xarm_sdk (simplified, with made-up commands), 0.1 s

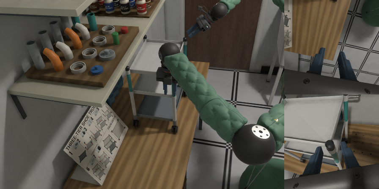R 701 -219 475, 75 32 -58, 39 -92 0, 40. L 691 331 478, 2 1 -100, -100 -1 -2, 30. Base. Camera 446 1260 1298, 29 -70 -65, -95 -30 -10
right.set_servo_cartesian([700.5, -219.0, 475.0, -179.8, -54.6, 22.8])
right.set_gripper_position(307)
left.set_servo_cartesian([690.9, 331.1, 477.9, -179.1, 0.7, -89.3])
left.set_gripper_position(228)
base.move(0.0, 0.0, 0.0)

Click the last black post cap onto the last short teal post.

right.set_servo_cartesian([683.7, -251.3, 497.3, -179.7, -54.6, 22.7])
left.set_servo_cartesian([690.2, 330.8, 478.3, -179.1, 0.7, -89.3])
